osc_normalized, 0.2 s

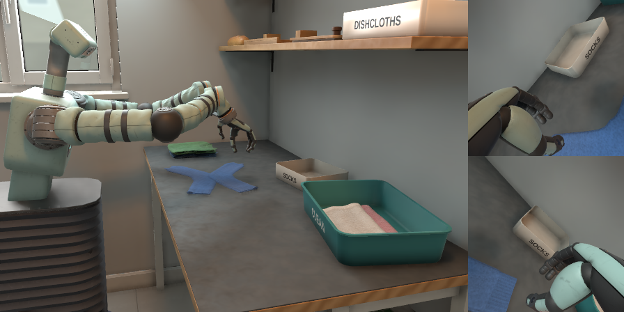R 678 -95 949, 0 0 -100, 100 -2 0, 32, tips 13 17 105, 18 61 105, 4 62 105. L 690 133 950, 0 0 -100, -100 7 0, 28, tips 13 -20 104, 18 -60 105, 3 -63 105. Base. Camera 272 -1450 1272, 26 94 -24, 96 -27 0

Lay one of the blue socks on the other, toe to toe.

[0.053, 0.047, -0.227, 0.002, -0.002, -0.022, 0.49, 0.001, 0.030, -0.009, 0.000, -0.023, -0.003, 0.000, 0.000, 0.000, 0.119, 0.152, -0.224, 0.000, 0.006, -0.126, 0.49, 0.000, 0.000, 0.000, 0.000, 0.000, 0.000, 0.000, 0.000, 0.000, 0.000, 0.000, 0.000]
